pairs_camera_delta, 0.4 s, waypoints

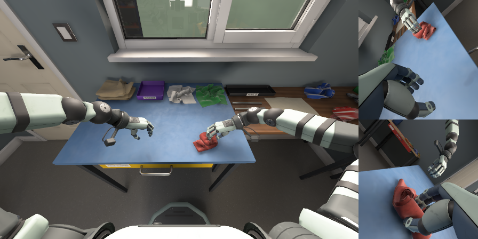R 160 89 572, -39 65 66, -91 -18 -37, 22, tips 13 22 105, 18 57 105, 4 57 105, -11 55 102. L -154 71 522, 1 65 76, -91 32 -27, 36, tips 13 -15 104, 18 -64 105, 3 -63 105, -11 -64 102. Base. Head 0 49. Camera 1328, 0 -66 -75

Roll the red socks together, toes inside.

R: position x=-6 y=+2 z=+1 rotation rx=-0.9 ry=-3.8 rz=+3.3 grip=-22 thumb thumb_x=+0 thumb_y=+7 thumb_z=+0 index index_x=+0 index_y=-8 index_z=+0 middle middle_x=+0 middle_y=-8 middle_z=+0 ring ring_x=+0 ring_y=-9 ring_z=+0 | L: position x=+0 y=+0 z=+0 grip=-1 thumb thumb_x=+0 thumb_y=+0 thumb_z=+0 index index_x=+0 index_y=+0 index_z=+0 middle middle_x=+0 middle_y=+0 middle_z=+0 ring ring_x=+0 ring_y=+0 ring_z=+0 | base forward=+0 left=+0 turn_left=+0.0
